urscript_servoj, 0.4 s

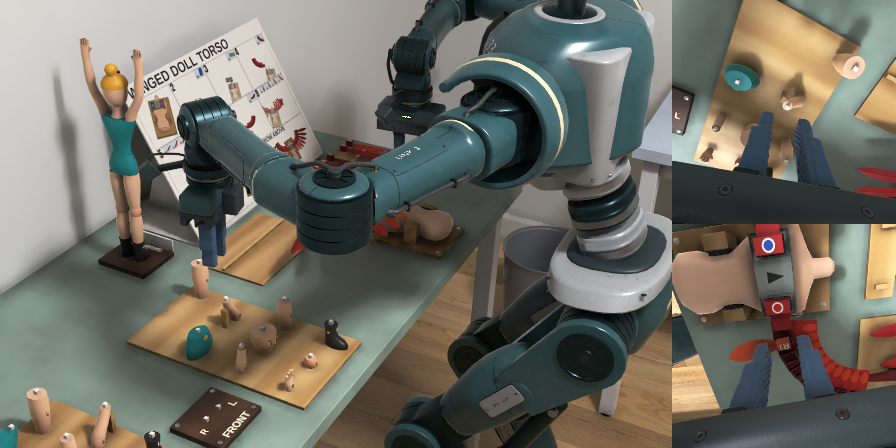R joints 86 29 -95 128 83 -87 4, 299 -63 99, -1 0 -100, 99 10 -1, 26. L joints 90 80 -91 109 -90 89 -138, 396 399 139, 0 0 -100, 21 -98 0, 22. Torso joints 314. Base. Camera -351 1396 909, 41 -76 -50, -88 -48 1
servoj([1.4946, 0.5028, -1.6564, 2.2344, 1.4501, -1.5196, 0.0636]) # right
rq_move(195) # right
servoj([1.5795, 1.3927, -1.5874, 1.9097, -1.5711, 1.5590, -2.4110]) # left
rq_move(205) # left
set_torso([0.314])
set_base([0.000, 0.000, 0.0000])

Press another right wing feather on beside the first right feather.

servoj([1.5191, 0.5382, -1.6212, 2.1439, 1.4991, -1.5341, -0.0501]) # right
